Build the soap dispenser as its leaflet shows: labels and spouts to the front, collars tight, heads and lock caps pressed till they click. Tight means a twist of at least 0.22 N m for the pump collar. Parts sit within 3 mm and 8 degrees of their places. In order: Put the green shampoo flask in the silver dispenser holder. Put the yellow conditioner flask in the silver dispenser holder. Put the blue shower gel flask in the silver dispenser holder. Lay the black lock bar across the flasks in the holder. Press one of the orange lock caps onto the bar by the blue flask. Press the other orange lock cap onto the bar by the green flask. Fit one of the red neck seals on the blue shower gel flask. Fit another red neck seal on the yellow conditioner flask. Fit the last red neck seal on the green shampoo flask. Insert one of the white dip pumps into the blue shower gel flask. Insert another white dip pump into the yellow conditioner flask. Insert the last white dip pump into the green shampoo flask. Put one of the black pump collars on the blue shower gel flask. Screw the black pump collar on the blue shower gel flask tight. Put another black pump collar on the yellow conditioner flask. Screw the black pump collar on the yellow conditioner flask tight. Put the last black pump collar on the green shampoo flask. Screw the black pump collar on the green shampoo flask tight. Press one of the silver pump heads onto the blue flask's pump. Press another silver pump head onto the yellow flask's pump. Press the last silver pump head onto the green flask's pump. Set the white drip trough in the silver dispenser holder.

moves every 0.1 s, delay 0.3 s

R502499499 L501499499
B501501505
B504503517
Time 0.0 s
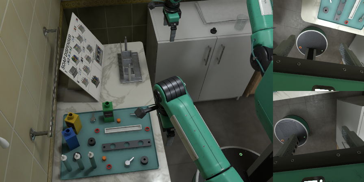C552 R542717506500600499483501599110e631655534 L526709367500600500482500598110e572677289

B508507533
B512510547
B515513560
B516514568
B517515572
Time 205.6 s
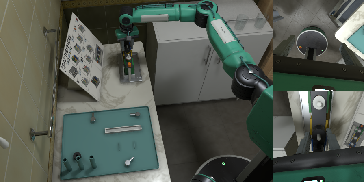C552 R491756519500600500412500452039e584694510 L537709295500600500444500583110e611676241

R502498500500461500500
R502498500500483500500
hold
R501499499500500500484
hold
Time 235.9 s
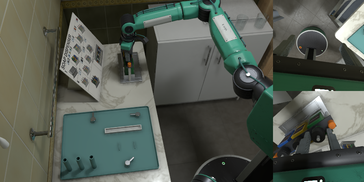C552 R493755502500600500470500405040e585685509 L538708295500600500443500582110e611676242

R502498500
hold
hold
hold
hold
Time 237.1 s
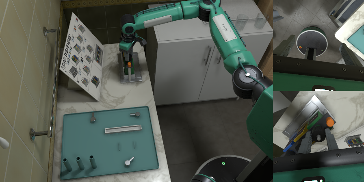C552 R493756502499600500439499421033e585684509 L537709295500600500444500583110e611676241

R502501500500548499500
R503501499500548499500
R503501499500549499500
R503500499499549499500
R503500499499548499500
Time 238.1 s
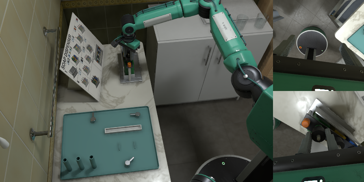C552 R492756502499600500432499574033e584678507 L537709295500600500444500583110e611676241

R504501498499549499500
R504501498499549499500
R503501498498548499500
R503501498498548500500
R503501498499548500500
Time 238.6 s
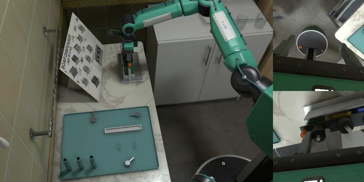C552 R492756502499600501513499599033e583675506 L537709295500600500444500583110e611676241

R503501497499548500500
R503501498499548500500
R503501498499548500500
R503501498499548500500
R503501498499549500500
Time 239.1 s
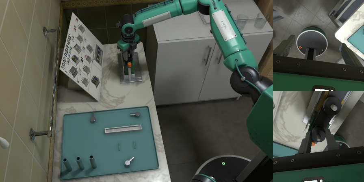C552 R492756502500600501584500554033e582672505 L537709295500600500444500583110e611676241

R502501498499548500500
R502501498499548500500
R502501498500548500500
R502501498500549500500
R502502498500548500500
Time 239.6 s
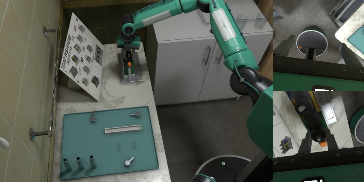C552 R493756502500600500595500470033e580668503 L538709295500600500444500583110e611676241

R502501498500547500500
R502501498500533500500
R502501499500514500500
hold
R502501499500500500500
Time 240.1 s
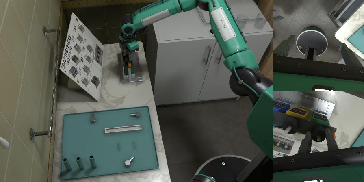C552 R492756502500600500540500409033e579663501 L537709295500600500443500583110e611676242

hold
R501499500
hold
hold
hold
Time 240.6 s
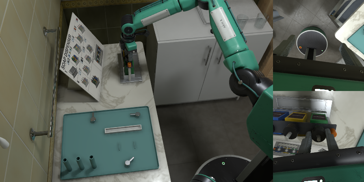C552 R492756502500600500535500406033e578663501 L537709295500600500443500583110e611676242

R502499499500500500514
R502500499500500500505
R503501499500496500500
R503500499500477500500
R503500499500456500500
R501499499500445500500
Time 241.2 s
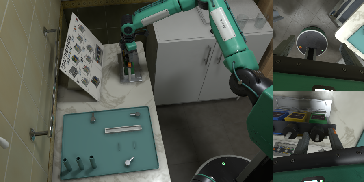C552 R492756502500600500535500406038e579663501 L537709295500600500444500583110e611676242

R501499499500444500500
R501499499500443500500
R501498499500443500500
R501498499500443500500
R502498499500443499500
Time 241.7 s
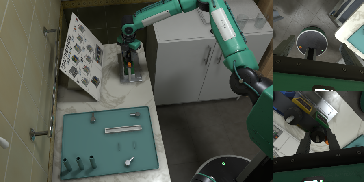C552 R493757502500600500593500462039e581668503 L537709295500600500444500583110e611676242

R502499500500443499500
R501499500500443500500
R501499500500444500500
R501498500500443500500
R501498500500443500500
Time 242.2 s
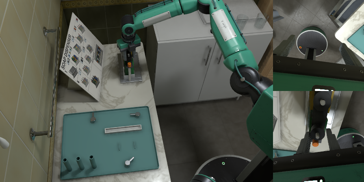C552 R493757502500600500580500560038e582672505 L537709295500600500443500583110e611676241

R502498500500443500500
R502499499500444500500
R501499499500443500500
R501499499501443500500e498510502
R501498500501443500500
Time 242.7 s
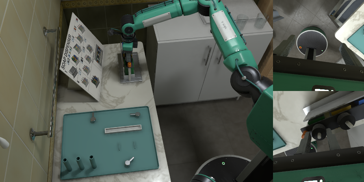C552 R493756502500600499491501600038e583676507 L537709295500600500444500583110e611676241

R501498500500443500500
R501499499500443500500
R502499499500443500500
R502498499500443500500
R502498500500443500500
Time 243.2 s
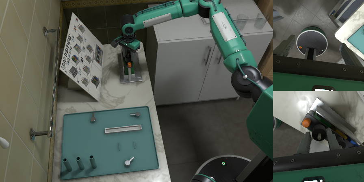C552 R493756502500600500410500544038e584679508 L537709295500600500444500583110e611676242

R501499500500443500500
R501499500500443500500e500510502
R501499500500443500500
R501498500500444500500
R502498500501447500500
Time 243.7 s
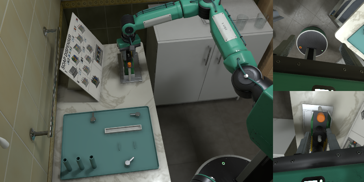C552 R493756502500600500416500446038e584682508 L537709295500600500444500583110e611676241

R502498499500466500500
R502498500500487500500
R501499500
R501499500500500500484
hold
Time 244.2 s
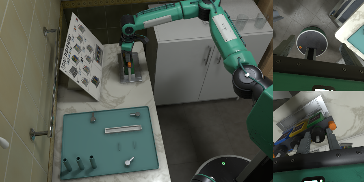C552 R493756502500600500481500402038e584683509 L537709295500600500444500583110e611676241

hold
hold
R502499499500504501500
R502499499500523501500
R501499500500544500500
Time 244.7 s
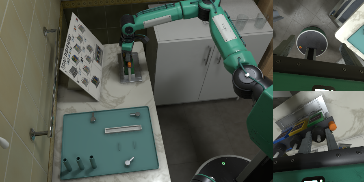C552 R493756502500600500482500402033e584683509 L537709295500600500443500583110e611676241

R501499500500555500500
R501499500500557500500
R502499500500557500500
R502499500500558500500e497499499
R502499500500557499500
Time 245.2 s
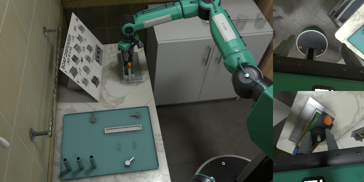C552 R493756502500600500421500439033e584681508 L537709295500600500443500583110e611676241

R503499500500558499500
R503499500500558499500
R503499500500557499500
R503499499500558498500
R504499499499558498500
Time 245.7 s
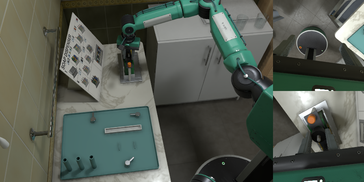C552 R492756502498600500407499537033e584679508 L537709295500600500443500583110e611676241

R504499499499558499500
R504499499499557499500
R505499498499557499500e495499498
R505499498499557499500
R505500498499558499500
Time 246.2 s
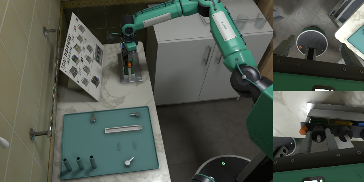C552 R492756502499600500485499599033e583675507 L537709295500600500444500583110e611676241

R505500498498558499500
R505500497499557500500
R504500497499558499500
R504500497499558499500
R504500497499557500500
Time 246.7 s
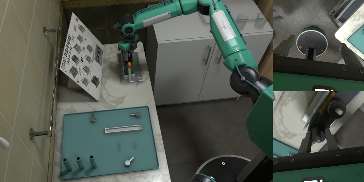C552 R492756503499600501577500564033e582672505 L537709295500600500444500583110e611676241

R504500497499557500500
R503500496499557499500
R503500496499558499500
R502500497499557499500
R502500497499557499500
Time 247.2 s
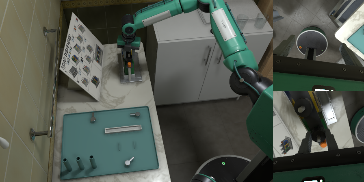C552 R493757503499600500594501466033e581668503 L537709295500600500444500583110e611677241

R502500497499553499500
R502500498500535500500
R502500498500514499500
hold
hold
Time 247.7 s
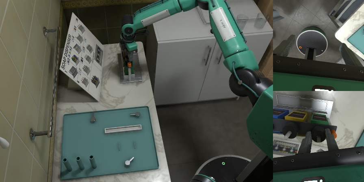C552 R493757502499600501531501405033e578663500 L537709295500600500443500582110e611677241

R502500498499499500514
R502500498499499500506
hold
hold
R502499498500496500500
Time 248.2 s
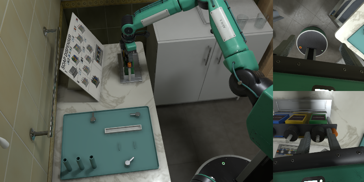C552 R493757503500600500528500404042e578663500 L537709295500600500444500583110e611676242

R502499498500477500500
R502499498499455499500
R503499497499443499500
R502498499500442500500
R501498500500442500500
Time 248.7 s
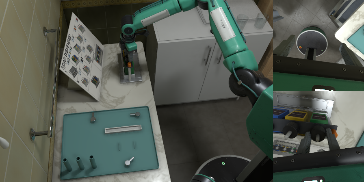C552 R493757502500600500556500417039e579664501 L537709295500600500443500583110e611677241

R501499499500442499500
R501499499500443500500
R502499499500443500500
R502498500500442500500
R501499500500442500500
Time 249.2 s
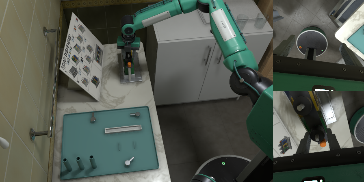C552 R493757502500600500600500507039e581670504 L537709295500600500443500583110e611676241

R501499500500443500500e500512504
R501499500500442500500
R501498500501442500500
R502498500501443500500
R506499499501442498500
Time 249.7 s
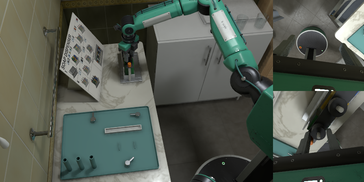C552 R493757502500600499544501590039e582674506 L537709295500600500444500583110e611676242

R506501499500442499500
R503500499500442499500
R502501499500442499500
R500500499501442500500
R500499499500442500500e499510502
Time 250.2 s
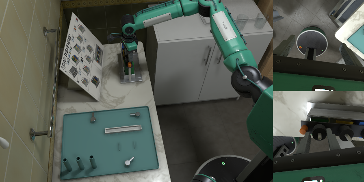C552 R493757502500600500446500584039e583677507 L538708295500600500444500583110e611676241

R501498499500442500500
R502498500500443500500
R502498501501442500500
R501498500500442500500
R501499499500443500500
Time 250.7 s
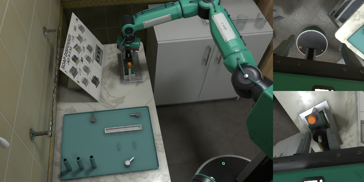C552 R493757502500600500400500496039e584681508 L537709295500600500444500583110e611676241

R501499500500443500500
R502498500500443500500e499507501
R502498500500446500500
R501499500500465500500
R503500499500486500483
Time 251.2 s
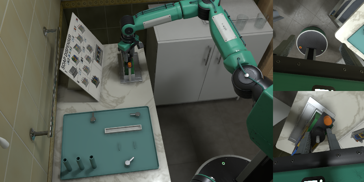C552 R493757502501600500453500412039e584683508 L537709295500600500443500583110e611676241

R505500499
hold
hold
R502500499500504499500
R502500499500523499500
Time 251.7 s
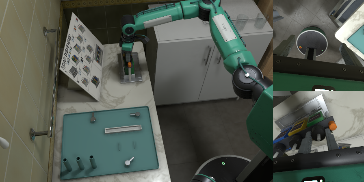C552 R493757502499600500482500402033e585683509 L538708295500600500444500583110e611676241

R502500499500545500500
R502500499500556500500
R502500499500558500500
R502500499500559499500e496501499
R503500499499559499500
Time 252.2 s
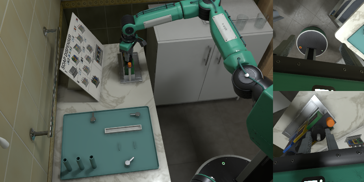C552 R493757502499600500436499423033e585682508 L537709295500600500444500583110e611676242

R503500499499559499500
R503500499500559499500
R503500499500559499500
R503500499499558499500
R503500499498559499500
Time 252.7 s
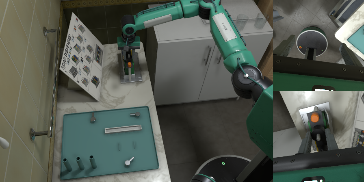C552 R492757502498600500401498516033e584680508 L537709295500600500443500583110e611676241

R503500499498560498500
R503500499499559498500
R502500498499559499500
R502500498499559500500
R502500498499559500500
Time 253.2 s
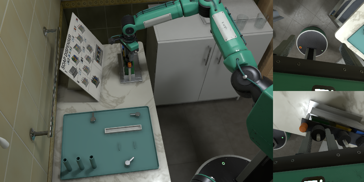C552 R493757502499600501463499593033e583677507 L537709295500600500444500583110e611676241

R503500498498559500500
R502500498498558500500e496498498
R502500498499558500500
R502500498499559500500
R502500499499559500500
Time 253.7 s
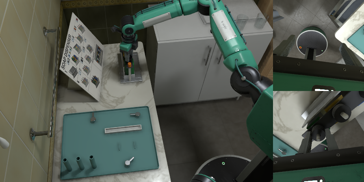C552 R493757502500600500561500579033e582673506 L537709295500600500444500583110e611676241

R502500499499558500500
R502500499500558500500
R502500499500559500500
R502501499500559500500
R503501499500559500500
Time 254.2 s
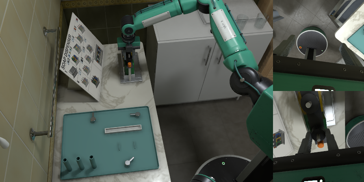C552 R493757502500600500599500488033e581669504 L537709295500600500443500583110e611676242

R503501499500559500500
R503501499500555499500
R503501499500535499500
R503501499500514499500
hold
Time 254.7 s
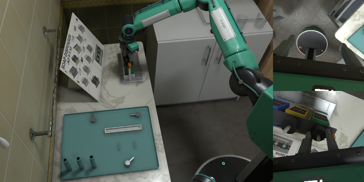C552 R492757502499600500541500409033e579664501 L537709295500600500443500583110e611676242

hold
R502499500500500500500
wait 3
R501499499500500500515
R501499499500500500506
hold
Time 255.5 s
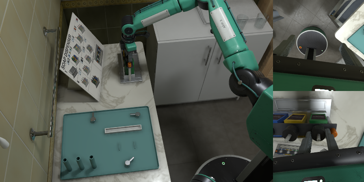C552 R492757502499600500530500404033e578663501 L537709295500600500444500583110e611676242

R502498498
R502497498500499500500
R502498498500483499500
R502499498499462499500
R503500498499448499500
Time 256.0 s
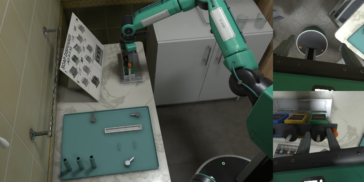C552 R492757502499600500530501405038e578663501 L537709295500600500444500583110e611676241

R504499499500445500500
R502498500500445500500
R501499500500445500500
R500499499500445500500
R501499499500445500500
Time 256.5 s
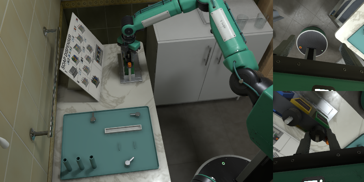C552 R493757502500600500591500458039e580668503 L538708295500600500443500582110e611676241

R501498499500446499500
R502499500500446499500
R501499500500446500500
R501499500500446500500
R501498500500463500500
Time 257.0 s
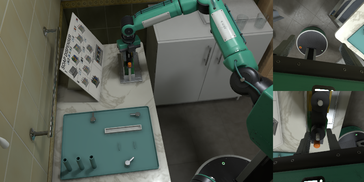C552 R493758502500600500585500552039e581672505 L537709295500600500443500583110e611676242

R501498500500484500500
hold
R502499500500500500483
hold
hold
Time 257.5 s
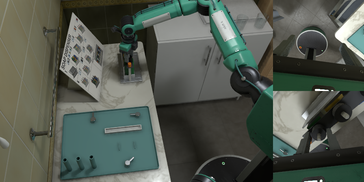C552 R492758502500600500546500589039e582674506 L537709295500600500444500583110e611676242

hold
R501499499500502500500
R501499499500518500500
R502499500500538500500
R502499500500551500500
R502499500501554500500e496497498
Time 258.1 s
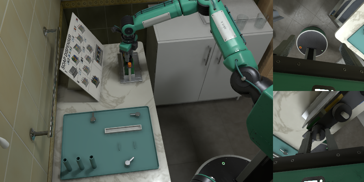C552 R493758502500600500549500587033e582674506 L537709295500600500444500583110e611676242

R502499500501554500500
R502499500500554500500
R502499500500555499500
R503499500500555499500
R503499500500547499500
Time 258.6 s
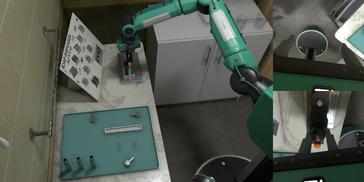C552 R492758502499600500599501515033e581670504 L537709295500600500443500583110e611676242

R503499500500538499500
R503499499500527499500
R503499499500519499500
R503499499500513499500
R503499499500509499500
